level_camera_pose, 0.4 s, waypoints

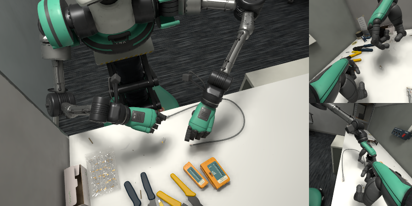R -69 675 371, 14 93 34, 97 -7 -21, 14, tips 17 26 107, 17 67 108, 6 43 74, -10 40 66, -22 39 60. L 60 727 335, -26 97 -4, 36 13 92, 14, tips 17 -26 106, 17 -68 108, 7 -43 74, -10 -40 66, -21 -39 60. Camera 791, -8 84 54, 100 9 0
R483669343514593534597493479014t500500500i500500500m500500500r500500500l500500500 L515682334474597496536513592014t500500500i500500500m500500500r500500500l500500500

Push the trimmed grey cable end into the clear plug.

R488685334507594534598500481014t500501500i499500500l501500499 L521683334466594496499504600014t500499500m500499500
